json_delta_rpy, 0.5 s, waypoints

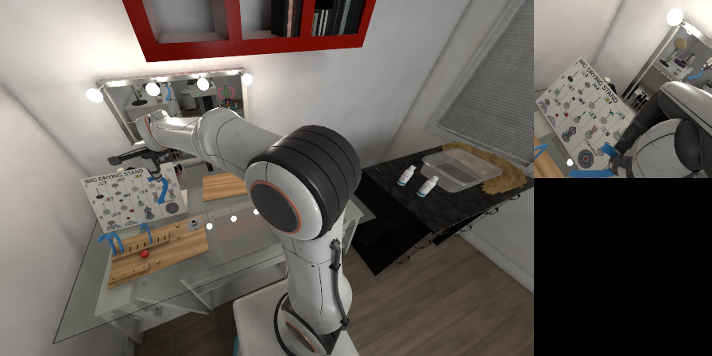R 621 354 415, 8 14 -99, 89 43 13, 0, tips 22 56 176, 24 76 178, 9 64 89, -14 60 80, -31 60 72. Base. Camera 19 129 873, 68 -25 -69, -34 -94 0

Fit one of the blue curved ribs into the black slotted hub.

{"arm": {"position": {"x": -10.0, "y": -47.6, "z": 12.5}, "rotation": {"roll": -1.2, "pitch": 0.1, "yaw": -27.8}, "thumb": {"thumb_x": 3.9, "thumb_y": 28.0, "thumb_z": -11.1}, "index": {"index_x": 5.2, "index_y": -28.7, "index_z": -13.0}, "middle": {"middle_x": 0.0, "middle_y": -0.1, "middle_z": -0.3}, "ring": {"ring_x": -0.2, "ring_y": 0.3, "ring_z": -0.4}, "little": {"little_x": 0.5, "little_y": 0.0, "little_z": 0.0}}, "base": {"forward": 0.0, "left": 0.1, "turn_left": 0.0}}
